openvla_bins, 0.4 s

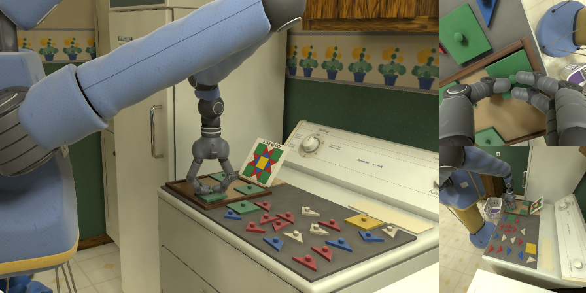R -28 139 1391, -1 97 25, -100 1 -8, 4, tips 0 -15 159, 15 14 160, -15 9 159. Base. Camera 523, 1 -97 -25

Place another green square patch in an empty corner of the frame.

127 135 128 128 128 128 1 128 128 128 128 128 128 128 128 128 128 128 128
